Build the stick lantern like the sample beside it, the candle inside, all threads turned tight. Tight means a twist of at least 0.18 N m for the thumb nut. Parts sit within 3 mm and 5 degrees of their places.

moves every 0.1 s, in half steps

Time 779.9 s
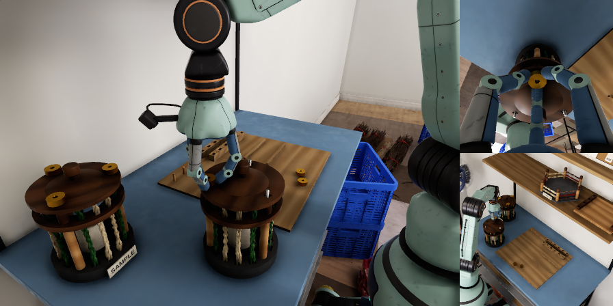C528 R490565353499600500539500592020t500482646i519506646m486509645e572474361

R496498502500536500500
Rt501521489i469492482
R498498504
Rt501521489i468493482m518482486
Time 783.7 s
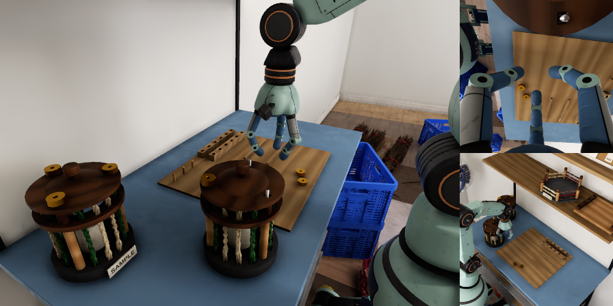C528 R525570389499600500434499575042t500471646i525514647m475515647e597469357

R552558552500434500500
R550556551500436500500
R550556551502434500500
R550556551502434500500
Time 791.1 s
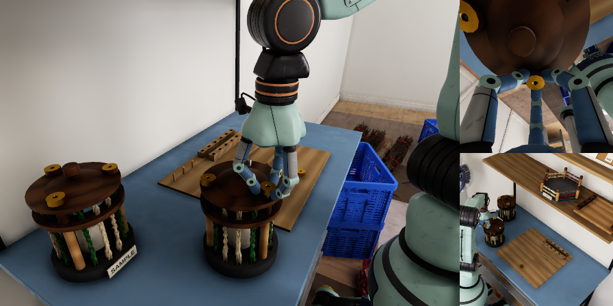C528 R516565345499600500600501502020t500481646i515508646m485509646e595470364

R500504500
R500504500500508498500m521483486
R500502500500546498500
R500502500500588500500
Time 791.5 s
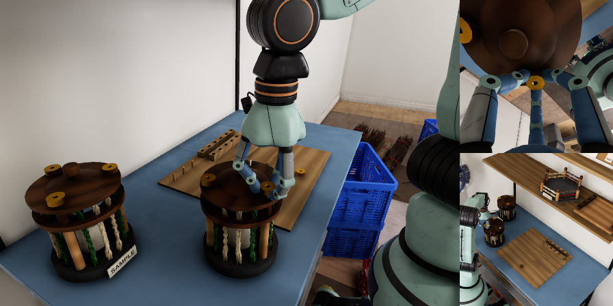C528 R516565345499600500598501479020t500481646i515508646m484509646e594470364

R500504500500608500500
R500504500500610500500
R498502500500612498500
R500502500500614498500
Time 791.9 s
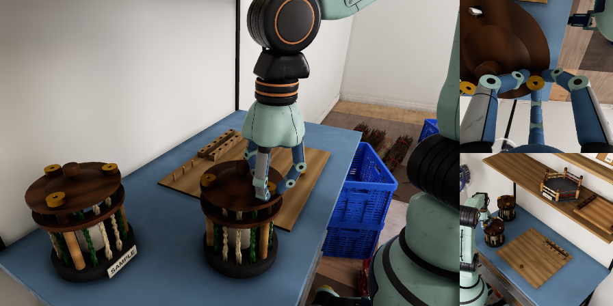C528 R516565345499600500550500413020t500481646i515508646m484509646e594470364

R500504502500612500500
R500504502500610500500
R500502502500610498500
R500502502500612498500i478484484m522483484
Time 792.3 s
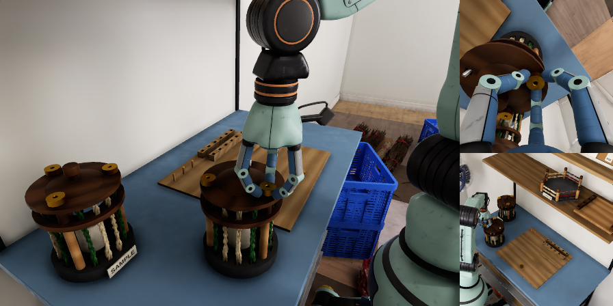C528 R516565345499600500469500405020t500481646i515508646m484509646e594470364

R500504502500610500500
R500504502500610500500
R502502502500612500500
R502502502500612498500
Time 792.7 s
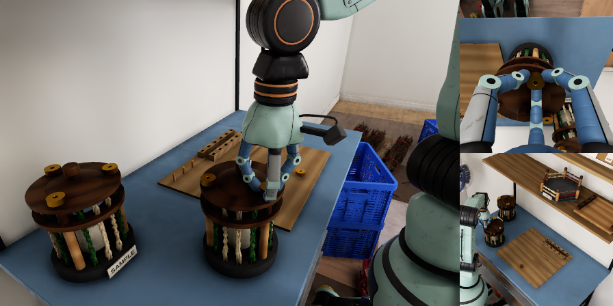C528 R515565345499600500409499459020t500481646i515508646m484509646e594470364

R502502502500612498500
R502502502500612500500
R502502502500612500500
R504502502500612500500
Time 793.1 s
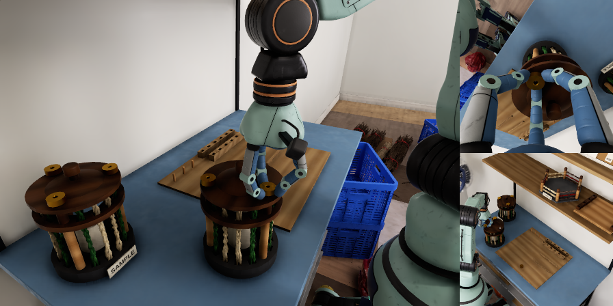C528 R515565345499600500408499540020t500481646i515508646m485509646e594470364

R502502500500612500500
R502502500500612500500
R502502500500614500500
R502502498500612500500m520482485
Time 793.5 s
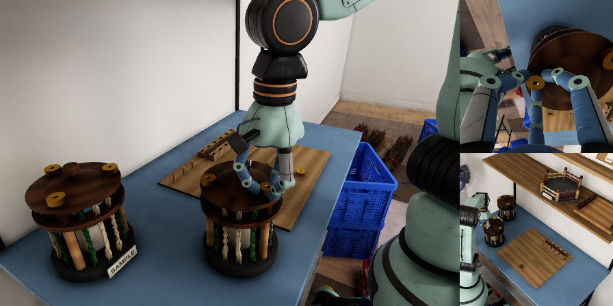C528 R515565345499600500469499595020t500481646i515508646m485509646e594470364

R502502498500610500500
R502502498500610500500
R502502498500612500500
R500502498500612500500t500516492i482488489m517487490
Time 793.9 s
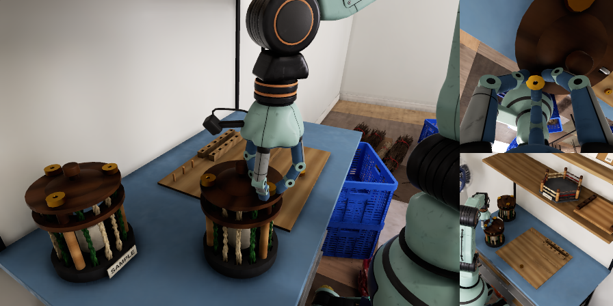C528 R516565345499600501549500587020t500481646i515508646m485509646e594470364

R500502498498610500500t500506498i493496497m506495497
R500502498500604500500t500499500i501500500m499500500
R498502498500568500500t500497500i502501500m497501500
Rt500496500i503502500m496501500
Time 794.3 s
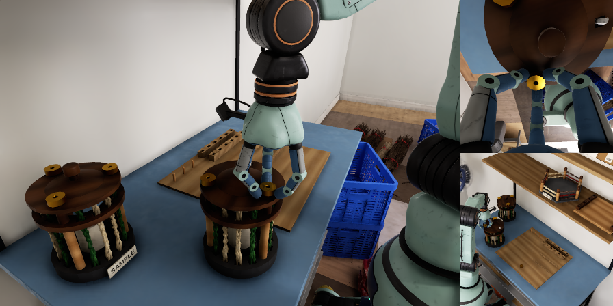C528 R516565345499600500590501544026t500479646i518509646m482511646e594470364

hold
R500502500t500499500
R500500500500492500500
R500492500500452500500
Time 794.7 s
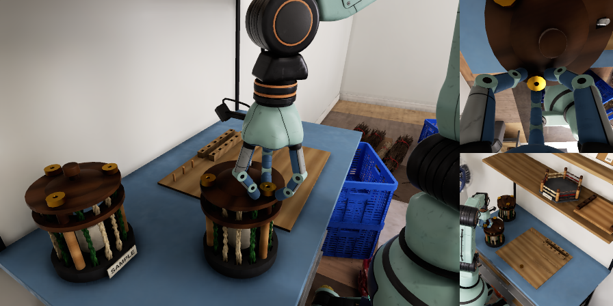C528 R515565345499600500587501550030t500477646i519510646m480511646e594470364

R500486500500408500500i502501500
R500488500500386500500t500499500m499501500
R500494500500382500500i502501500
R500496500500382500500i501501500m499501500
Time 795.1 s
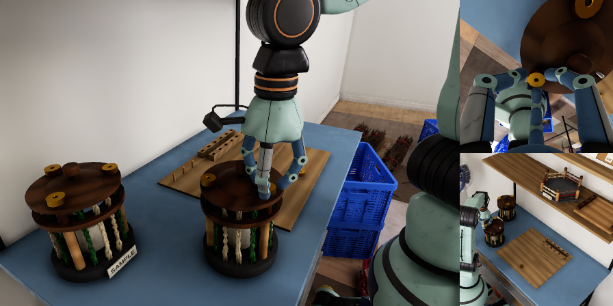C528 R516563345499600500520500598031t500476646i520511646m479512646e595470364

R500498500500384500500i503501501
R500500500500382500500
R500500500500384500500
R500498500500380500500t500499500
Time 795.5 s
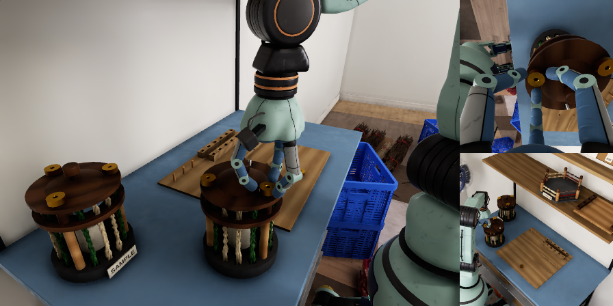C528 R515563345499600500436499577033t500476646i522512647m479512646e595470364

R500498500500382500500
R500500500500384500500
R500500500500382500500
R500500500500384500500
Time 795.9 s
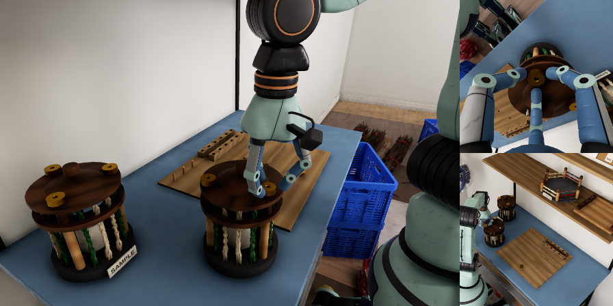C528 R516562345499600500400499499034t500475646i522512647m479512646e595470364

R500500500500382500500
R500500500500382500500m499501500
R500502500500382500500
R500500500500384500500
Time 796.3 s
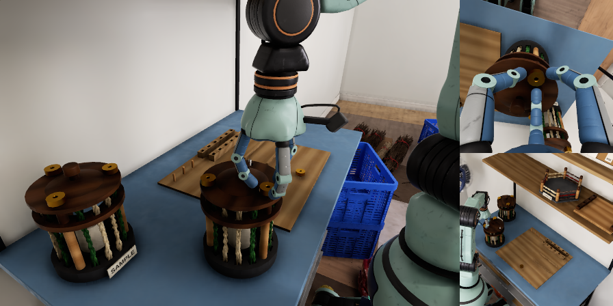C528 R516563345499600500438499422034t500475646i522512647m478512646e595470364

R500500500502384500500
R500500500502384500500
R500500500500384500500
R500500500500382500500
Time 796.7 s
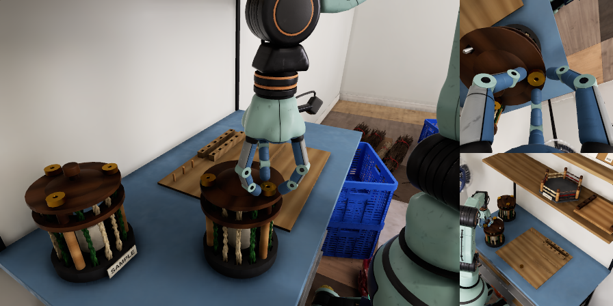C528 R516562345499600500521500402035t500475646i522512647m478513646e595470364

R500500500500382500500
R500502500500384500500
R500506500500382500500t500505500i495497500m505497500
R500510500500384500500t500510500m509495500
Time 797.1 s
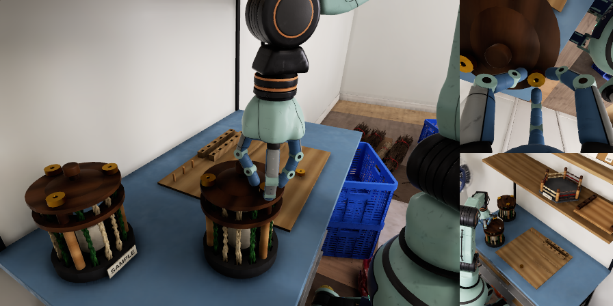C528 R516563345499600500589501454029t500478646i520511647m480511647e595470364

R500512500500392500500t500505500i495497500m504498500
R500508500500430500500t500502500i495497500m501500500
R500504500500474500500t500505498i493496497m506496497
R500502500t500513494i484490491m516491491
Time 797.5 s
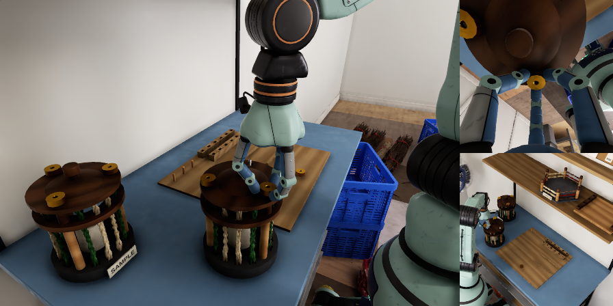C528 R516565345499600500600501495023t500481647i517510647m483509647e594470364

Rt500519490i477486484m524486485
R500500500500510500500i478486485m523487486
R500500500500550500500t500515493i482489489m519490490
R500500500500594500500t500514493i482491490m518489490
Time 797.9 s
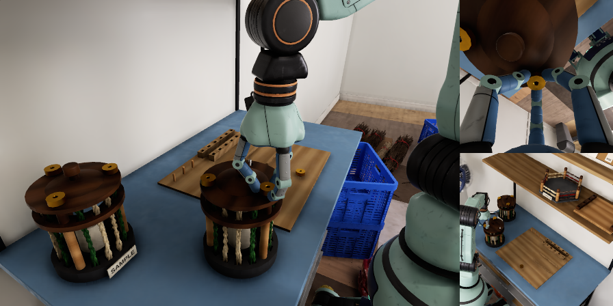C528 R516565345499600500595501470021t500482646i516508646m484510646e594470364

R500500500500614500500t500515493i481490489m519488489
R500500500500616500500t500517491i478489486m521486486
R500500500500616500500t500519489i476487484m524485484
R498500500500620500500t500520489i475487483m525484483
